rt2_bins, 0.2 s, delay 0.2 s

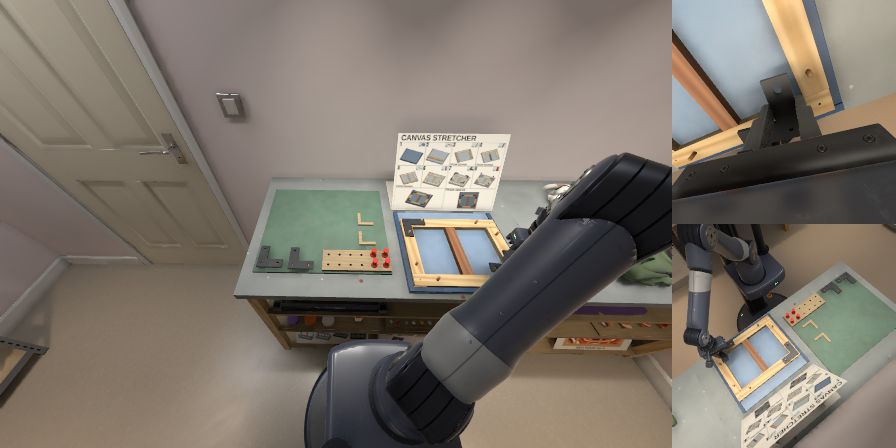R 397 -382 89, 1 1 -100, -14 -99 -1, 29. Base. Camera 19 154 682, 65 2 -76, 2 -100 0

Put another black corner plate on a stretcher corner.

0 126 122 122 128 128 133 254 128 128 128
